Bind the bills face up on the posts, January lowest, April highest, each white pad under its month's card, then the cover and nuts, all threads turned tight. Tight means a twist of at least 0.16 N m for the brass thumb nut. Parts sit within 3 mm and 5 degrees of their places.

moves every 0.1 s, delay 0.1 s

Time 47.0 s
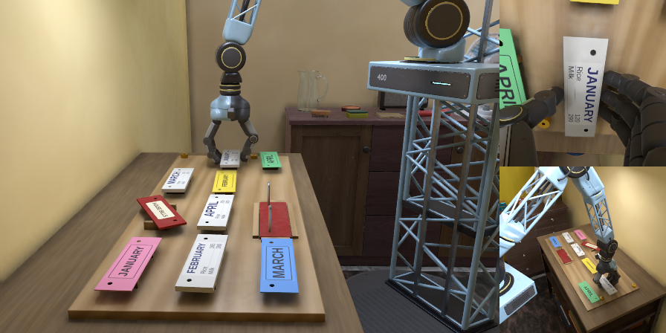C517 R484579548498600500400498498052t500461676i530536678m500536678r470536678e530404553

Rt500505499i500498500m500498500r500498500
Rt500508498i500497499m500497499r500497499
Rt500508498i500496499m500496499r500496499
Rt500508498i500495499m500495499r500495499
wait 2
R500494500
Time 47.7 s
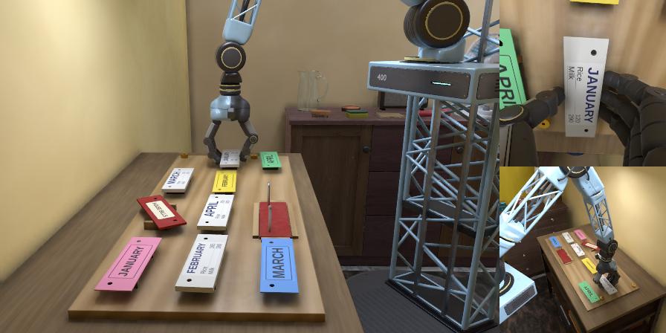C517 R484579548498600500400498498049t500463676i530536678m500536678r470536678e530404553

R500486500
R501474497
R503466491e523477499
R506467475e523478488
R511477460e519483476
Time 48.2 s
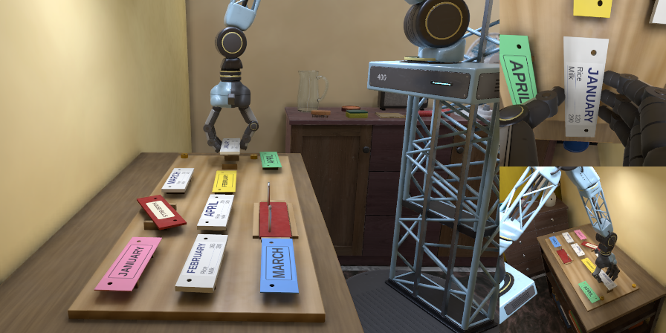C517 R485566543498600500400498498049t500463676i530536678m500536678r470536678e539395552

R514489449e512490468
R514496447e507495465
R514499447500501500500e506498464
R515500446e506500465
R515500446
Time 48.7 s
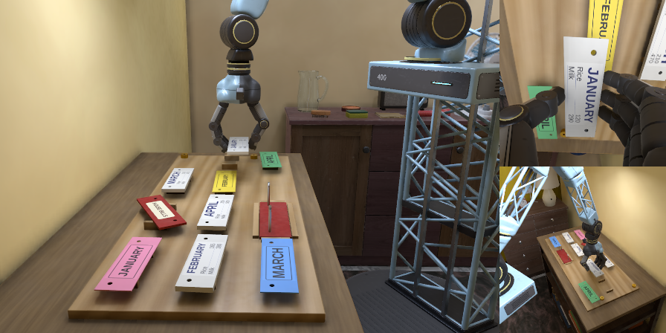C517 R493564516498600500400498499049t500463676i530536678m500536678r470536678e544392533

R514500446
R514500446500501500500
R515500446
R515500447
R514500447
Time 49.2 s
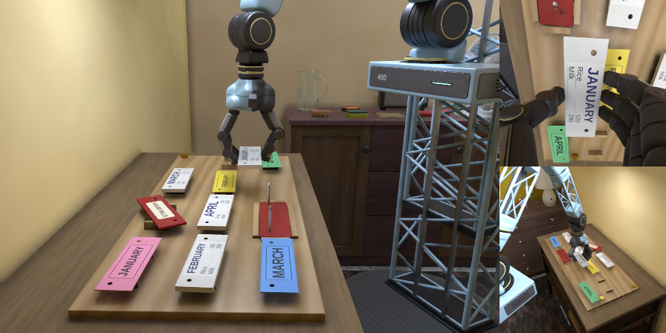C517 R500564487498600500400498500049t500463676i530536678m500536678r470536678e549393514

R514500446499501500500
R515500446
R515499446
R514500448
R513502452
